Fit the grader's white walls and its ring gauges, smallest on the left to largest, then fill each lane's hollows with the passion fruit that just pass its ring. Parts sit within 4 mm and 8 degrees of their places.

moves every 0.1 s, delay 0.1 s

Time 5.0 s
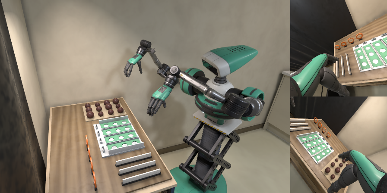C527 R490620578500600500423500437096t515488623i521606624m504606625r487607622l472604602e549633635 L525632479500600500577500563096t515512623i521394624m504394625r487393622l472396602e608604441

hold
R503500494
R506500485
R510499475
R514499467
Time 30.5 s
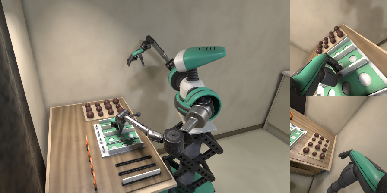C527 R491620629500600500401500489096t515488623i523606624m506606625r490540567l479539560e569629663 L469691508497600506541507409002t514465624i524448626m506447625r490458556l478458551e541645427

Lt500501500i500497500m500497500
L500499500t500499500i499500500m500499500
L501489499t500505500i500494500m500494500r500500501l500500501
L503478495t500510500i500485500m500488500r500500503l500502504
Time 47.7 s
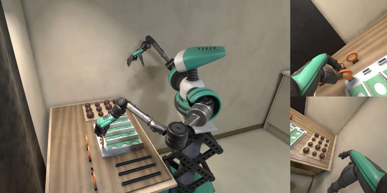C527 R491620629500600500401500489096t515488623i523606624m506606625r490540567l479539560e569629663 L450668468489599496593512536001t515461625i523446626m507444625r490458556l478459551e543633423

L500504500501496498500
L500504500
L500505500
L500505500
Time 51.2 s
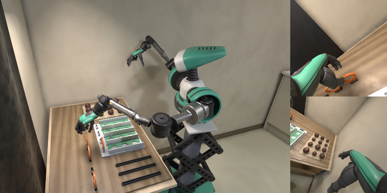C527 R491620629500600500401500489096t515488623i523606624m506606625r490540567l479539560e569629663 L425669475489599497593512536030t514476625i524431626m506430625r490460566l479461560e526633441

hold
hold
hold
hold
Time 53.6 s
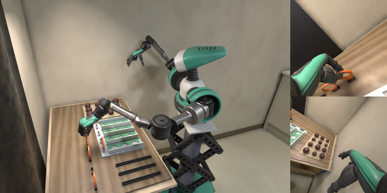C527 R491620629500600500401500489096t515488623i523606624m506606625r490540567l479539560e569629663 L426674475489599497593512536001t514461625i525447626m507444625r490460561l479460555e527634440

L536489523
L534498521r500499498l500499498
L525504516
L513504509
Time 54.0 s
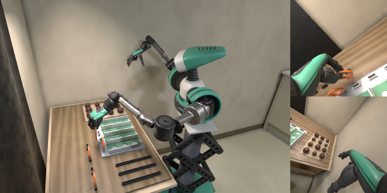C527 R491620629500600500401500489096t515488623i523606624m506606625r490540567l479539560e569629663 L440667484488599496592513536001t514461625i525447626m506444626r490459557l479460552e530633436

L504503503r500498499l500499499
hold
hold
hold
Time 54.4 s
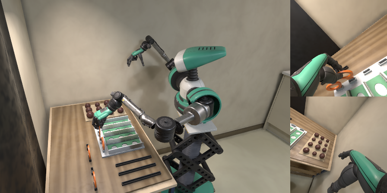C527 R491620629500600500401500489096t515488623i523606624m506606625r490540567l479539560e569629663 L443668486488599496592512536001t514461625i525447626m506444626r490458556l478459551e531634435

L501499500
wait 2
Lt505479492m499509495
hold
L500500500500499500500
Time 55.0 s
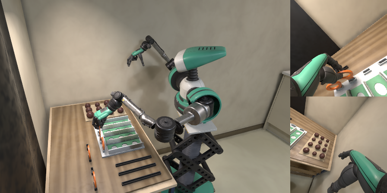C527 R491620629500600500401500489096t515488623i523606624m506606625r490540567l479539560e569629663 L443668486489599497593512536001t514461625i525447626m506444625r490457556l478458551e531634435

L500501500500495499500
L500502500500491498500e493496508
L499502501500490498500
L499502501500490498500
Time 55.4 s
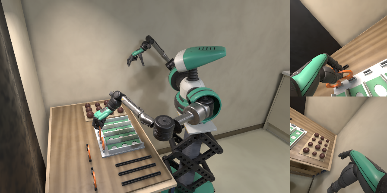C527 R491620629500600500401500489096t515488623i523606624m506606625r490540567l479539560e569629663 L443669486491599496589510544001t515461625i525447626m506444625r490457556l478458551e529634437

hold
L501500500500498499500
hold
hold
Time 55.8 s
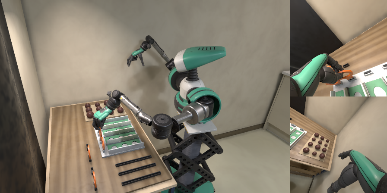C527 R491620629500600500401500489096t515488623i523606624m506606625r490540567l479539560e569629663 L443670486493600495586508551001t515461625i525447626m506444625r490457556l478458551e527633440

hold
hold
L499501500501502500500
L499502499501504499500
L500504499501503499500
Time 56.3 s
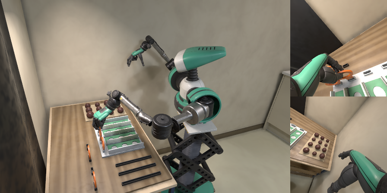C527 R491620629500600500401500489096t515488623i523606624m506606625r490540567l479539560e569629663 L443670486493600496586508550001t515461625i525447626m506444625r490457556l478458551e527633440

L501505500
L501505500
L500505499
L500505500
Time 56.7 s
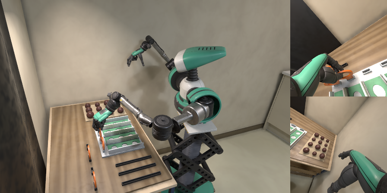C527 R491620629500600500401500489096t515488623i523606624m506606625r490540567l479539560e569629663 L443672486494600497588507547001t515461625i525447626m506444625r490457556l478458551e528634439

L500505500t506479492i496512496
L500505500
L500505500
L501505500
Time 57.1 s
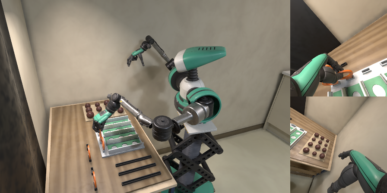C527 R491620629500600500401500489096t515488623i523606624m506606625r490540567l479539560e569629663 L443675486494600497588507547001t515462625i525447626m506445625r490457556l478458551e528636439

L501505500
hold
hold
hold
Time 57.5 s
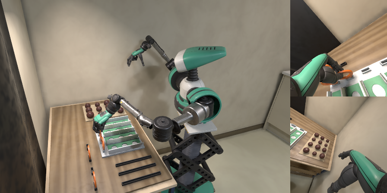C527 R491620629500600500401500489096t515488623i523606624m506606625r490540567l479539560e569629663 L443676486494600497588507547001t515462625i525447626m506445625r490457556l478458551e528636439

L500503500t504481493i497510496m500507497
L500504500t502492498i499504499m500503499
Lt500501500i500499500m500499500
hold
Lt500502500i500497501m500498500
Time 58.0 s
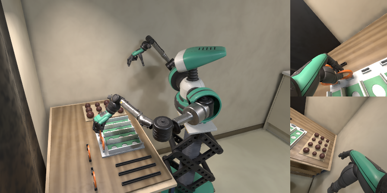C527 R491620629500600500401500489096t515488623i523606624m506606625r490540567l479539560e569629663 L443676486493600497588507548001t515462625i525447627m506444625r490457556l478458551e528636439

L500500499t501498500i500499501m499500500
L501490494t501500499i500496500m500498500
L502480486500501500500t501505499i499490499m500493500r500501502l500501502
L504479470500502501500t500512498i500489498m501487500r500501504l500501503e515489480
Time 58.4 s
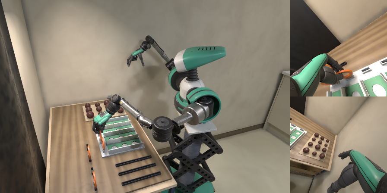C527 R491621629500600500401500489096t515488623i523606624m506606625r490540567l479539560e569629663 L443675485494600497588507547005t515464626i525446627m505443625r490457556l478458551e529636438

L506484455500502501500t500512499i499485499m501487500r500503505l501502506
L507489447500503501500t500507500i500492500m500492501r500501506l500501504
L507491445499503501500m500499500l500500503
L507493445499503501500r500499503l500500502
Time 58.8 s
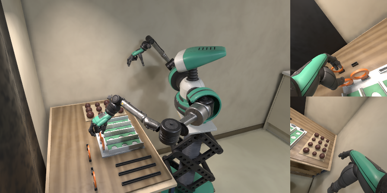C527 R491620629500600500401500489096t515488623i523606624m506606625r490540567l479539560e569629663 L445668468492600497589508544030t515476624i524431625m506429625r490460561l478460556e537633428

L507496445500504501500r500500503l501501503e530496478
L507498445500504502500l501500501e531496480
L507499445499504502500l501500501e529498483
L507501447499503501500l500500501e525499487
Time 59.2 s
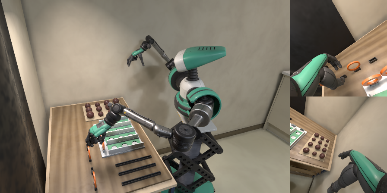C527 R491620629500600500401500489096t515488623i523606624m506606625r490540567l479539560e569629663 L447666447491600497591510540030t515476625i524430626m506430625r491459565l479461559e551632417

L506502449500502501500
L506502452500501501500
L506504455
L505503462
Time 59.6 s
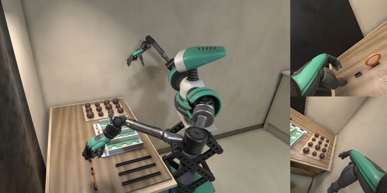C527 R491620629500600500401500489096t515488623i523606624m506606625r490540567l479539560e569629663 L449667422489599496593512536030t515476625i524430626m506430625r491460566l479461560e560632413

L504502470
L503502483
L501501495
hold
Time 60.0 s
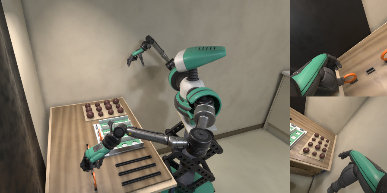C527 R491620629500600500401500489096t515488623i523606624m506606625r490540567l479539560e569629663 L451668409489599496593512536030t515476625i524430626m506430625r491460566l479461560e563632411

hold
hold
hold
L500510500t500494500i500506500m500504500
L500521500
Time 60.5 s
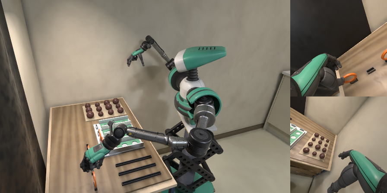C527 R491620629500600500401500489096t515488623i523606624m506606625r490540567l479539560e569629663 L451668409488599496592512536030t515476625i524431626m506430625r491460566l479461560e563632411

L500524500t500494500i500506500m500504501
L500520500t500495500i500506500m500504500
L500511500t500495500i500506500m500505500
Lt500495500i500506500m500506500
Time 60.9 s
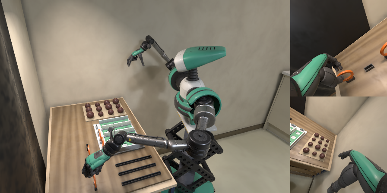C527 R491620629500600500401500489096t515488623i523606624m506606625r490540567l479539560e569629663 L451678409489599496593512536016t515468625i524439626m506436625r491460566l479461560e564634411

Lt500495500i500506500m500505500
Lt500495500i500506500m500505500
Lt500495500i499506500m500505500
Lt500500499i499502499m500505500
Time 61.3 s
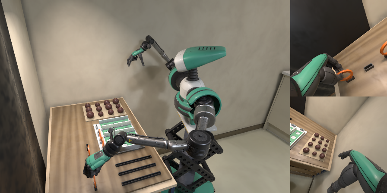C527 R491620629500600500401500489096t515488623i523606624m506606625r490540567l479539560e569629663 L451678409489599496592512536004t515463625i525445626m506443625r491460566l479461560e564635411

Li499501499m500505500
Lt500493498i499506498m500502499
Lt501484496i499506498m500503498r500500498l500500498
Lt502477493i499507497m500505496r500500497l501500497
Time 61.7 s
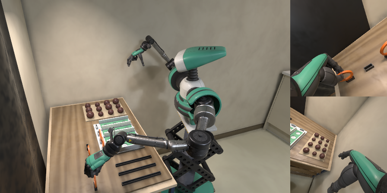C527 R491620629500600500401500489096t515488623i523606624m506606625r490540567l479539560e569629663 L451678409489599496592512536003t515466625i523449626m506447626r491460566l479461560e564635411

Lt502476492i498508497m499506496
L500498500t502478492i498509496r499500497l501499497
L500491500r499500497
L500481500l500500498
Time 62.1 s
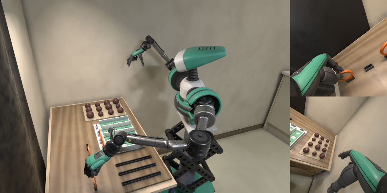C527 R491620629500600500401500489096t515488623i523606624m506606625r490540567l479539560e569629663 L451678409489599496592512536001t515463625i524448626m506447625r490460563l479460557e564635411

L501472500m500506497r500500497l500500498
L501465501e497490500
L500456502t504478492i498507497m500508496r500499497l500499498e495487501
L498451507e493486502
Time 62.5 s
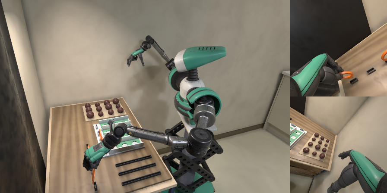C527 R491620629500600500401500489096t515488623i523606624m506606625r490540567l479539560e569629663 L451664409488599496592512536000t513463625i524450625m506445625r490460559l479460554e563632411

L496457522
L494469537t505478492i498506498r500499498l500499498
L491483548
L491495553
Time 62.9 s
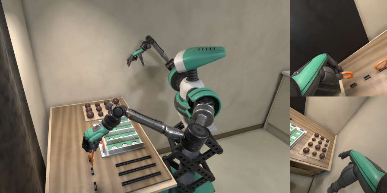C527 R491620629500600500401500489096t515488623i523606624m506606625r490540567l479539560e569629663 L449648420488599496592512536001t514463625i525450626m506445625r490459557l478459552e559627413

L491499554t505478492i497508497r500498499
L490500554
L490501555e476497515
L491500555
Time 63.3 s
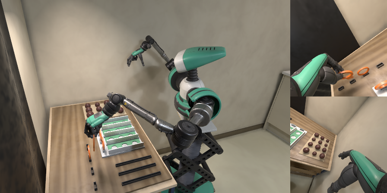C527 R491620629500600500401500489096t515488623i523606624m506606625r490540567l479539560e569629663 L446648444489599496592512536001t515462625i525448626m506445625r490457556l478458551e549627418

L491499554
L491501554
L490501554
L490500555e473494529
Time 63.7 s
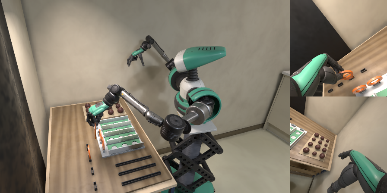C527 R491620629500600500401500489096t515488623i523606624m506606625r490540567l479539560e569629663 L443648465489599496592512536001t515462625i525448626m506445625r490457556l478458551e538626427

L491499555e474493531
L491500553e476495533
L491510550e478501533
L492518544e483505529
